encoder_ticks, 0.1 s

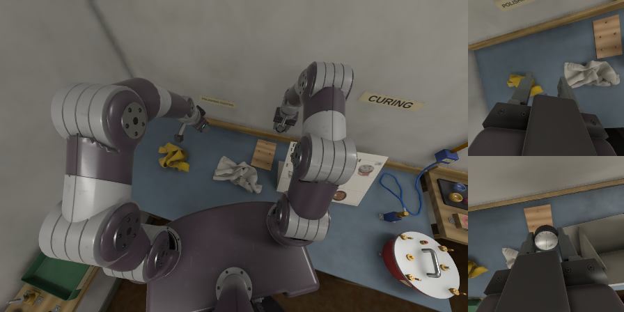R joints 20 30 30 83 0 26 8, 500 -346 221, 17 -6 -98, -45 -89 -2, 46. L joints -20 10 35 94 1 15 -33, 505 28 322, 43 -16 -89, -73 -64 -24, 53. Torso joints 831. Base. Camera 8 -14 890, 49 -10 -87, -20 -98 0
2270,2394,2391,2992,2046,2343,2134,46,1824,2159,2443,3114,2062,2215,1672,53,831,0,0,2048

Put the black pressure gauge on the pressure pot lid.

2300,2305,2382,3044,2046,2359,2110,36,1824,2159,2443,3114,2061,2214,1673,53,831,0,0,2048
